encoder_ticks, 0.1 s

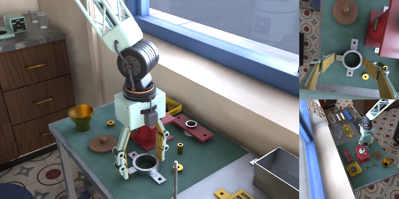R joints 58 51 93 0 36 31, 473 -718 27, 0 0 -100, 100 1 0, 122. Torso joints 163. Base. Camera 67 -1357 677, 49 72 -49, 82 -57 -2
2712,2630,3110,2049,2453,2399,122,163,0,0,2048

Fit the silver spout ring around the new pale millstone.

2710,2629,3114,2043,2445,2405,82,163,0,0,2048
